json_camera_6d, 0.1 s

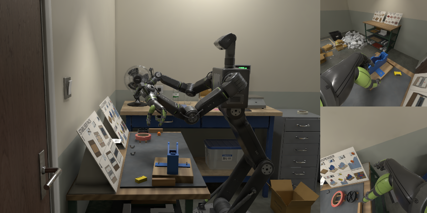R -142 -95 2269, -10 72 -69, -94 16 30, 96, tips 15 -12 123, 21 106 124, 4 106 125, -13 107 122, -28 104 102. L -29 85 1468, -25 87 -43, -90 -4 44, 28, tips 15 -18 125, 15 -79 126, 6 -44 75, -10 -41 66, -22 -39 60. Base. Camera 556, 2 -99 -17
{"right": {"position": [-0.142, -0.095, 2.269], "rotation": [-0.319, -0.679, -0.661, -0.943, 0.155, 0.295], "gripper": 0.096, "thumb": [0.015, -0.012, 0.123], "index": [0.021, 0.106, 0.124], "middle": [0.004, 0.106, 0.125], "ring": [-0.013, 0.107, 0.122], "little": [-0.028, 0.104, 0.102]}, "left": {"position": [-0.029, 0.085, 1.468], "rotation": [-0.366, -0.498, -0.786, -0.895, -0.043, 0.443], "gripper": 0.028, "thumb": [0.015, -0.018, 0.125], "index": [0.015, -0.079, 0.126], "middle": [0.006, -0.044, 0.075], "ring": [-0.010, -0.041, 0.066], "little": [-0.022, -0.039, 0.060]}, "base": [0.000, 0.000, 0.000]}

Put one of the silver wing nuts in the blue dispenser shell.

{"right": {"position": [-0.142, -0.095, 2.268], "rotation": [-0.319, -0.679, -0.661, -0.943, 0.156, 0.295], "gripper": 0.096, "thumb": [0.015, -0.012, 0.123], "index": [0.021, 0.106, 0.124], "middle": [0.004, 0.106, 0.125], "ring": [-0.013, 0.107, 0.122], "little": [-0.028, 0.104, 0.102]}, "left": {"position": [-0.063, 0.098, 1.501], "rotation": [-0.492, -0.447, -0.747, -0.817, -0.060, 0.573], "gripper": 0.016, "thumb": [0.015, -0.026, 0.125], "index": [0.015, -0.066, 0.126], "middle": [0.006, -0.044, 0.075], "ring": [-0.010, -0.041, 0.066], "little": [-0.021, -0.039, 0.060]}, "base": [0.000, 0.000, 0.000]}
